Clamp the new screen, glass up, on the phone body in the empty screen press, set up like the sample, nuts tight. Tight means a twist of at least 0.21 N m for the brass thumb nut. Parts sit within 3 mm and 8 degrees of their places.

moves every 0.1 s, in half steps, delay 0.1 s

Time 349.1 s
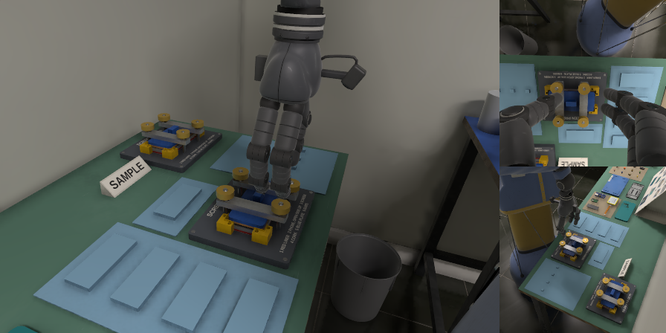C530 R516555351500600500461500408073t500452676i515547677m485547678e589426421

R481436528
R483450527
R483462522
R488472514502500499500
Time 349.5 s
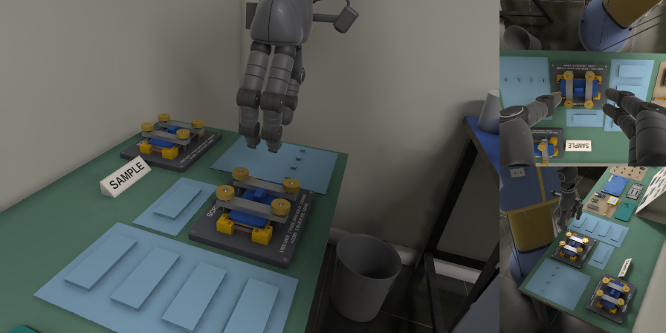C530 R512544357500600499461499408074t500451676i515548678m485548678e595422419

R493486505
R497494500
hold
hold
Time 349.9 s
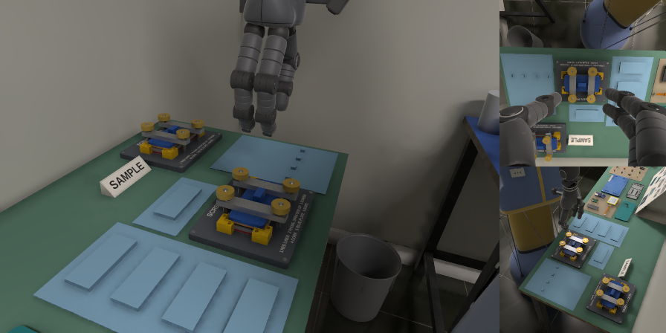C530 R511540359500600500461500408074t500451676i515548678m485548678e596420419

hold
hold
hold
hold
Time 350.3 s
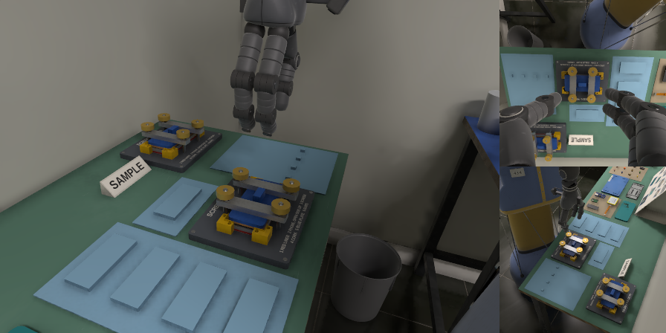C530 R511540359500600500461500408074t500451676i515548678m485548678e596420419

hold
hold
hold
hold
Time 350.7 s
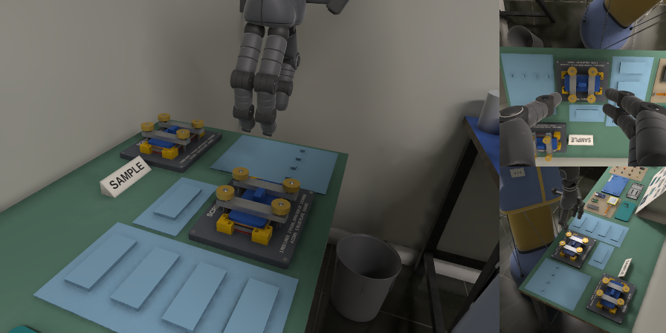C530 R511540359500600500461500408074t500451676i515548678m485548678e596420419

done
